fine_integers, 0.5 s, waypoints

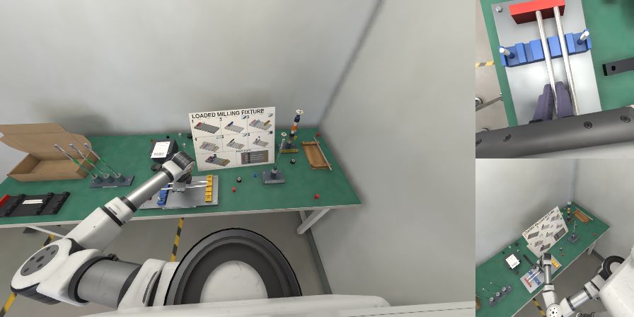R 630 252 51, 9 36 -93, 99 2 11, 8. Base. Head -3 50. Camera 247 -4 701, 64 -3 -77, -5 -100 0
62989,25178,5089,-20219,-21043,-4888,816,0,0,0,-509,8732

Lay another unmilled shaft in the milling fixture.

62994,25147,4613,-19941,-20680,-5288,34,0,-3,0,-505,8731
